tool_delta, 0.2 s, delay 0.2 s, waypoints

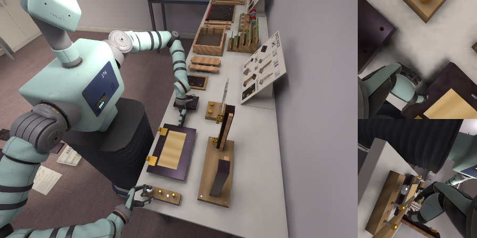R -153 701 175, 81 50 29, -33 0 94, 16, tips 13 19 104, 13 59 105, 5 37 62. L -35 758 548, -22 46 -86, -11 -89 -45, 30, tips 13 -18 105, 18 -61 105, 4 -60 105. Base. Camera 795, -5 79 61, 100 6 0

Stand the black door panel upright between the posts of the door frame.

R500500500500500500501t500500500i500500500m500499500 L500509517500500500499t500499500i500502500m500500500 B500500500
